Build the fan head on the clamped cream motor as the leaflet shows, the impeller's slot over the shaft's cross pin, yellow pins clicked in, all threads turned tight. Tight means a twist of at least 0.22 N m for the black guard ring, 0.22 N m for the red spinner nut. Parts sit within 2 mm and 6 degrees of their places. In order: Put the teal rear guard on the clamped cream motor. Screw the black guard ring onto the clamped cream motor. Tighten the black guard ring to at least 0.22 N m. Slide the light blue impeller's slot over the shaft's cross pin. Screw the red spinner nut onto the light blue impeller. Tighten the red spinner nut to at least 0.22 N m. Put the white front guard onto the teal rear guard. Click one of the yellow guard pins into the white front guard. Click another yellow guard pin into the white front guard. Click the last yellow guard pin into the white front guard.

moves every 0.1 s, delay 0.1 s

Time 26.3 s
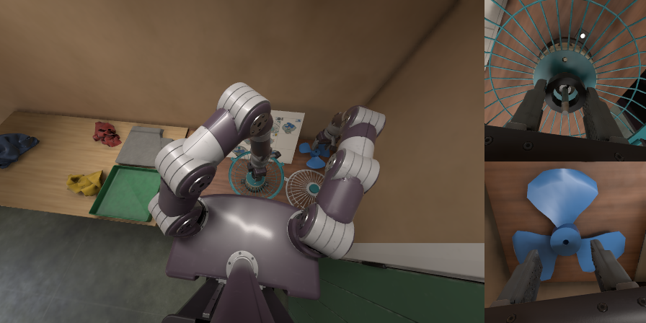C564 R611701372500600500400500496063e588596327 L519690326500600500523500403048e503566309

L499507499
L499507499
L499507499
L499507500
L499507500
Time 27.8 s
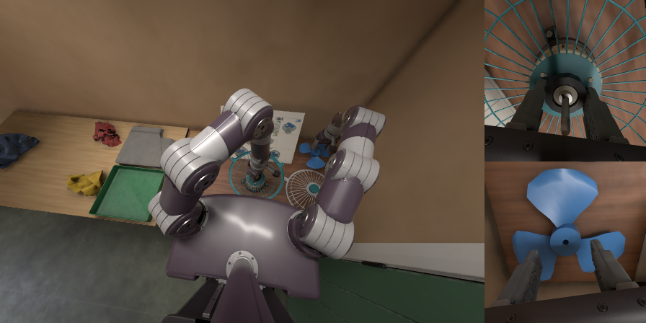C564 R611701372500600500400500496063e588596327 L519696326500600501422500438048e505571311

L499502498500553500500
L498502498500552500500
L498502498500552500500
L498502498500553500500
L498501498500553500500
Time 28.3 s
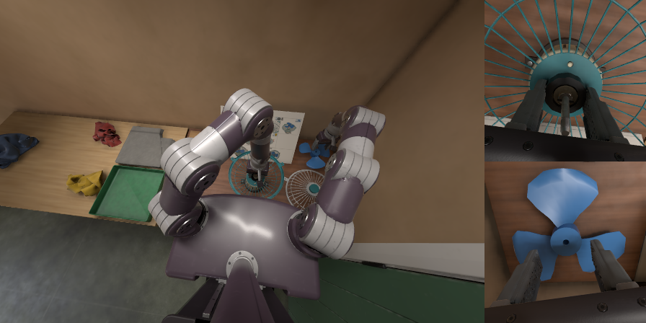C564 R611701372500600500400500496063e588596327 L519696326500600501406500533048e505571311

L498501498500552500500
L497501498500552500500
Re500502500 L497501498500553500500e503501504
L497501499500553500500
L497501499500552500500
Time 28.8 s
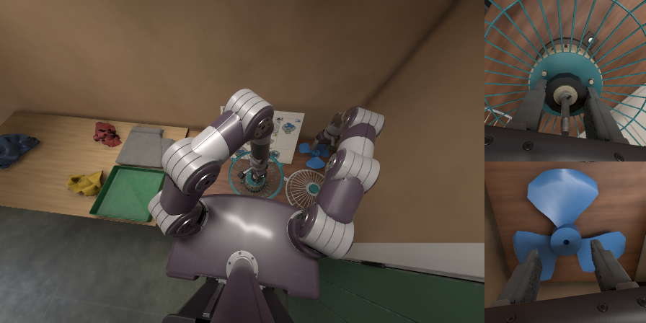C564 R611702372500600500400500496063e588597327 L519697326501600500478500598048e505572312

L497501499500552500500
L497501499500553500500
L497501499501553500500
L497501500501553500500
L497501500501552500500
